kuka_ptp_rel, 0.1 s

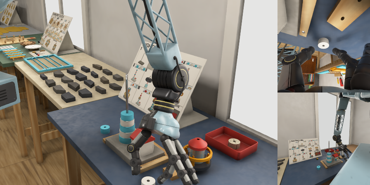R joints 51 49 4 113 -40 44 74, 326 -455 49, -48 -6 -88, 6 -100 4, 58, tips 0 -42 176, 30 124 157, 0 39 178, -30 124 158. Torso joints 568. Camera -281 -840 576, 76 53 -37, 57 -82 0

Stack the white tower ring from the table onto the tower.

PTP_REL {A1 -0.22, A2 0.67, A3 -0.18, A4 -0.37, A5 -0.04, A6 -0.28, A7 0.19}
